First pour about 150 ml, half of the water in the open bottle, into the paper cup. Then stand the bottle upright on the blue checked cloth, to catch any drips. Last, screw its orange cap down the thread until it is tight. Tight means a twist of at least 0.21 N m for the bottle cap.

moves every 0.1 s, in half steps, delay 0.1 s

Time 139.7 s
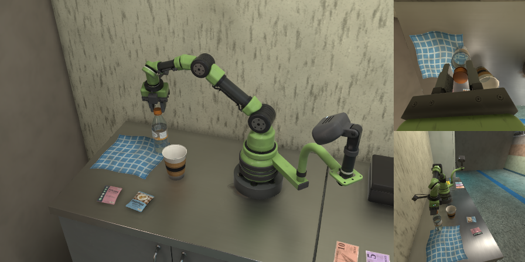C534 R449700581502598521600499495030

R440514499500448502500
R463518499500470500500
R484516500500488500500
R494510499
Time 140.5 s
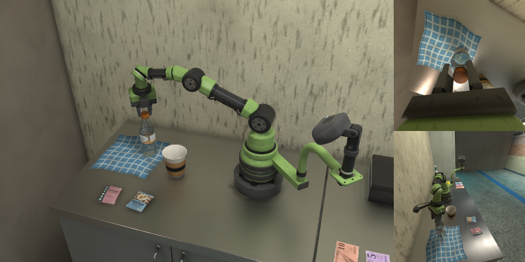C534 R439703581495598520597500525030

R500502500500500500540
R500500500500500500540
R500500500500500500540
R500500500500500500540
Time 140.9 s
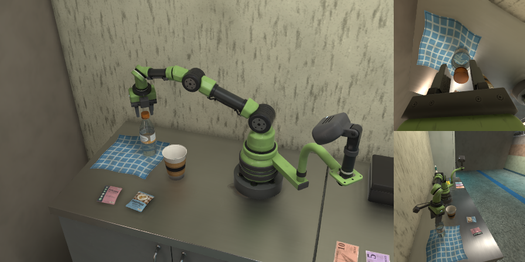C534 R439703581495598520597500524063

R500500500500500500523
hold
R500496500
R502484499
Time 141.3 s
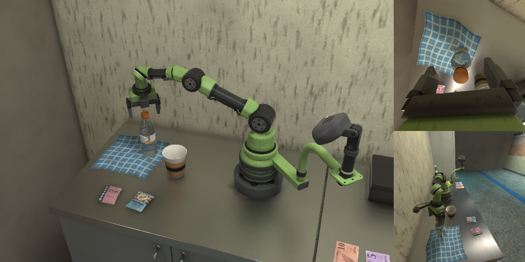C534 R439703581495598520597500524094

R505470497
R514450493
R528438486
R545440478
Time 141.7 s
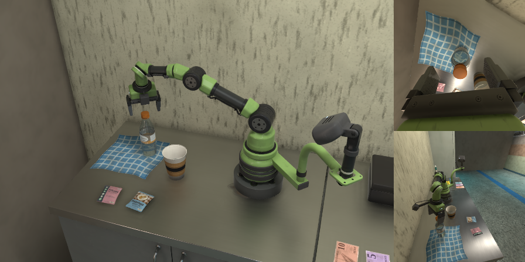C534 R440697580495598520597500525094

R559452470
R571468464
R575480463
R566490467
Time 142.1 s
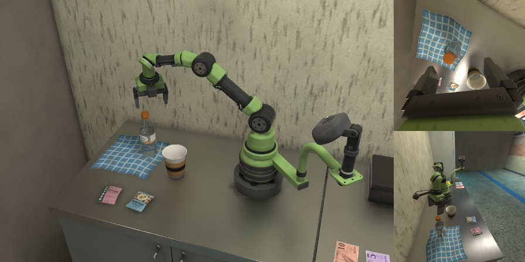C534 R449690576495598520597500525094

R552496474
R531500483
hold
hold
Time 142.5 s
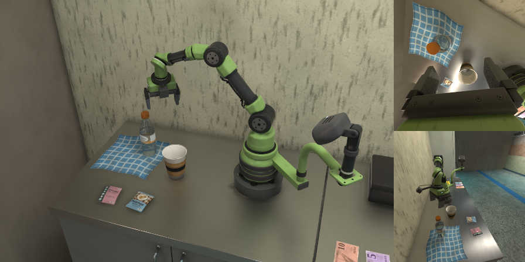C534 R459688571495598520597500525094

hold
hold
hold
hold
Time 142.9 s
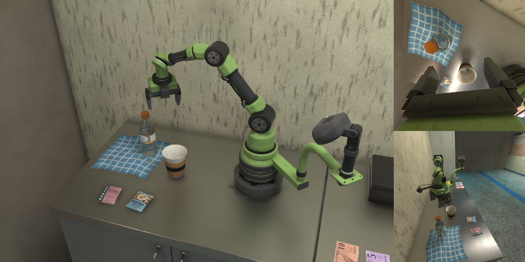C534 R459689571495598520597500524094

hold
hold
hold
hold
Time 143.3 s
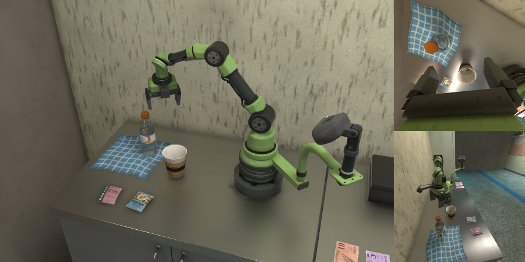C534 R459689571495598520597500524094

hold
hold
hold
hold
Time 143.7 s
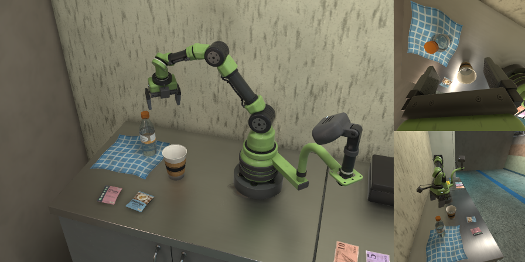C534 R459689571495598520597500524094

hold
hold
hold
hold
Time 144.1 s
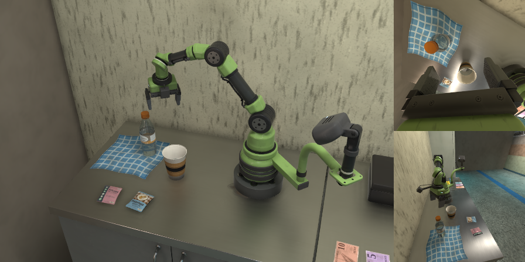C534 R459689571495598520597500524094

done
